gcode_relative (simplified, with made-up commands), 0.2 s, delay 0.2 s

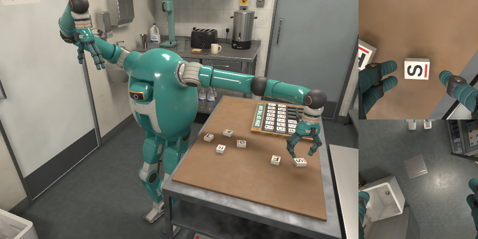R 370 -40 387, 0 0 -100, 0 100 0, 126, tips 0 -75 146, 12 74 147, -12 74 147. L 13 797 66, 2 -1 -100, -63 78 -1, 55, tips 0 37 145, 12 -36 146, -12 -35 146. Base. Camera 979 947 679, -68 -56 -47, -62 78 -2

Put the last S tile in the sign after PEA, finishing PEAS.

T2 G91 G1 X0.0 Y0.0 Z0.0 A0.0 B0.0 C0.0 S55.5
